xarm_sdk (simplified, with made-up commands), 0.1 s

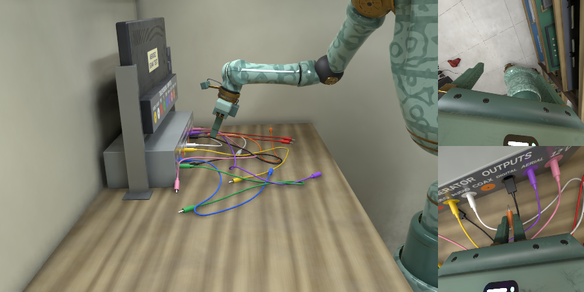R 164 -709 844, 19 -34 -92, -86 -50 1, 11. L 461 242 885, 0 0 -100, 0 -100 0, 110. Base. Camera 1176 180 1230, -72 -62 -31, -64 77 -5
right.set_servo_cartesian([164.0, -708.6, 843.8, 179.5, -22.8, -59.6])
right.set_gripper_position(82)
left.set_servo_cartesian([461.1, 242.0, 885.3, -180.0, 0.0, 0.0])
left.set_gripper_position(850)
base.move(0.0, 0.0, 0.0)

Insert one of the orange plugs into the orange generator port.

right.set_servo_cartesian([195.2, -717.0, 836.3, 180.0, -23.3, -53.8])
right.set_gripper_position(4)
base.move(0.1, -0.2, 0.0)
